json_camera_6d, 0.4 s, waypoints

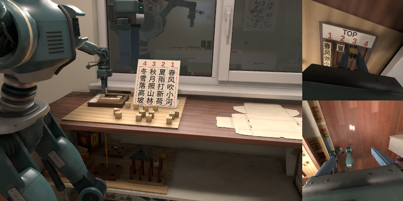R -46 -100 641, 0 96 29, -12 28 -95, 110. L -266 -64 1610, 0 96 28, 13 -28 95, 23. Base. Camera 478, 0 -96 -28
{"right": {"position": [-0.046, -0.100, 0.641], "rotation": [0.993, 0.036, -0.113, -0.118, 0.283, -0.952], "gripper": 0.110}, "left": {"position": [-0.266, -0.064, 1.610], "rotation": [-0.991, -0.037, 0.125, 0.130, -0.282, 0.951], "gripper": 0.023}, "base": [0.000, 0.000, 0.000]}

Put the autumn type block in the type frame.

{"right": {"position": [-0.046, -0.100, 0.641], "rotation": [0.993, 0.036, -0.113, -0.118, 0.283, -0.952], "gripper": 0.110}, "left": {"position": [-0.267, -0.043, 1.616], "rotation": [-0.992, -0.041, 0.123, 0.130, -0.279, 0.951], "gripper": 0.000}, "base": [0.000, 0.000, 0.000]}
